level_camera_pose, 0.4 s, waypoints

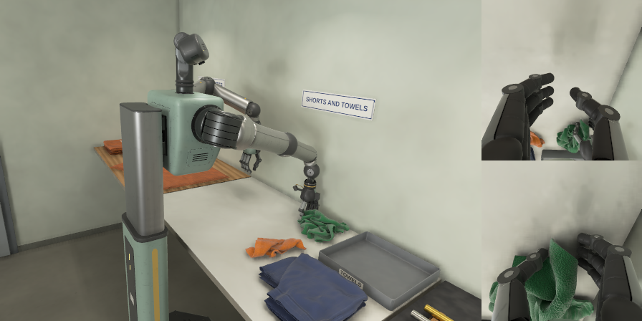R 362 704 1404, 0 100 0, 69 0 72, 45, tips 0 -32 145, 23 33 146, 0 32 146, -23 33 147. L 80 530 1572, 0 100 1, 83 -1 56, 25, tips 0 23 145, 23 -21 146, 0 -20 147, -23 -21 147. Base. Camera 722, 1 30 95, 100 -5 0
R591676601500600500569500572045t500500500i500500500m500500500r500500500 L520632643500600501583499556025t500500500i500500500m500500500r500500500 B500500500

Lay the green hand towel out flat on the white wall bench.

R590676601500600499569500572014t500521495i500487498m500488498r500487498 L520632643500600501583499556026r500499500
